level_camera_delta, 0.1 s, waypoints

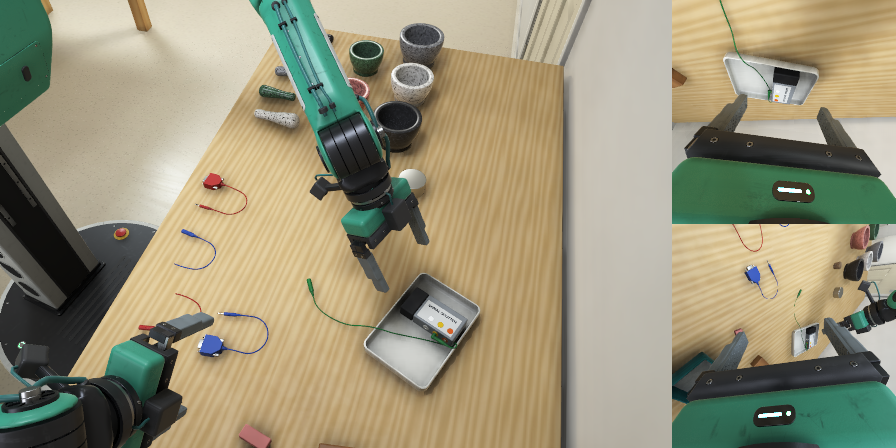R -177 583 233, 30 72 62, 31 -69 65, 110. L 102 664 438, 40 86 -32, 63 -1 78, 101. Camera 1579, 0 79 61, 100 0 0

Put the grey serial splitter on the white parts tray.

R500501500500499500500 L498495502500500501509
